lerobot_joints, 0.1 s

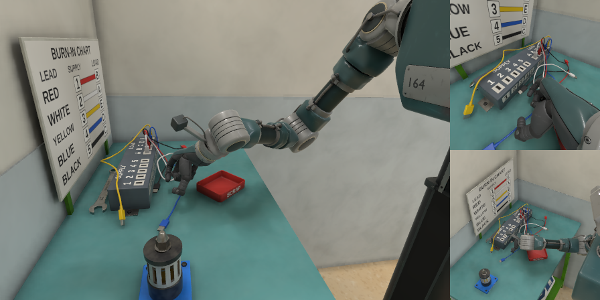R joints 17 28 -33 109 -9 -94 114, 544 -195 856, 45 16 -88, 29 -96 -3, 32, tips 15 14 108, 16 79 109, 7 44 74, -10 41 66, -22 39 60. Torso joints 740. Base. Camera 516 367 1194, -17 -91 -39, -98 17 4
{"j1.pos": 16.6, "j2.pos": 28.2, "j3.pos": -32.9, "j4.pos": 109.2, "j5.pos": -9.4, "j6.pos": -94.1, "j7.pos": 114.4, "grip.pos": 33, "thumb_x.pos": 15.4, "thumb_y.pos": 14.4, "thumb_z.pos": 108.3, "index_x.pos": 15.6, "index_y.pos": 78.8, "index_z.pos": 109.2, "middle_x.pos": 6.5, "middle_y.pos": 43.8, "middle_z.pos": 74.4, "ring_x.pos": -9.9, "ring_y.pos": 40.6, "ring_z.pos": 65.6, "little_x.pos": -21.5, "little_y.pos": 39.3, "little_z.pos": 59.6, "t1.pos": 740.0, "forward.pos": 0.0, "left.pos": 0.0, "turn_left.pos": 0.0}

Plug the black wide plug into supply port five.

{"j1.pos": 17.4, "j2.pos": 30.4, "j3.pos": -29.7, "j4.pos": 105.9, "j5.pos": -6.9, "j6.pos": -91.0, "j7.pos": 114.2, "grip.pos": 33, "thumb_x.pos": 15.4, "thumb_y.pos": 14.4, "thumb_z.pos": 108.4, "index_x.pos": 15.4, "index_y.pos": 79.0, "index_z.pos": 109.4, "middle_x.pos": 6.5, "middle_y.pos": 43.8, "middle_z.pos": 74.5, "ring_x.pos": -9.9, "ring_y.pos": 40.6, "ring_z.pos": 65.1, "little_x.pos": -21.3, "little_y.pos": 39.4, "little_z.pos": 59.8, "t1.pos": 739.6, "forward.pos": 0.1, "left.pos": 0.0, "turn_left.pos": 0.0}
